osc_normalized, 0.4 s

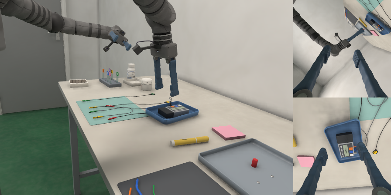R 629 93 118, 17 6 -98, -34 94 -1, 80. L 495 440 250, 8 -99 -12, 83 13 -54, 60. Camera 411 -622 320, 19 93 -31, 98 -19 5

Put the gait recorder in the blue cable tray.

[-0.198, -0.313, 0.282, 0.000, 0.000, 0.000, -0.28, 0.000, 0.000, 0.000, 0.000, 0.000, 0.000, 0.03]
